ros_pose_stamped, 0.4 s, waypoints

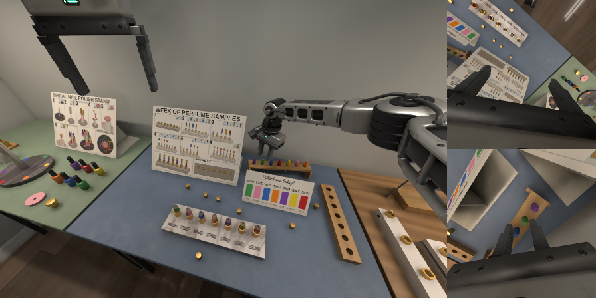R 559 -260 120, -1 1 -100, 84 54 0, 32. L 431 131 462, 0 0 -100, 0 100 0, 110. Base. Camera 124 -13 548, 76 -12 -64, -16 -99 0
right_pose: {position: {x: 0.5586, y: -0.2597, z: 0.1197}, orientation: {x: -0.479, y: -0.878, z: 0.000, w: 0.005}}
right_gripper: {position: 0.0317}
left_pose: {position: {x: 0.4309, y: 0.1307, z: 0.4619}, orientation: {x: 0.000, y: 1.000, z: 0.000, w: 0.000}}
left_gripper: {position: 0.1100}
base: {forward: 0.0000, left: 0.0000, turn_left: 0.000}

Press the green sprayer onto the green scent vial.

right_pose: {position: {x: 0.5701, y: -0.2636, z: 0.1057}, orientation: {x: -0.472, y: -0.881, z: -0.001, w: 0.001}}
left_pose: {position: {x: 0.4308, y: 0.1307, z: 0.4619}, orientation: {x: 0.000, y: 1.000, z: 0.000, w: 0.000}}
base: {forward: -0.0001, left: 0.0000, turn_left: 0.000}
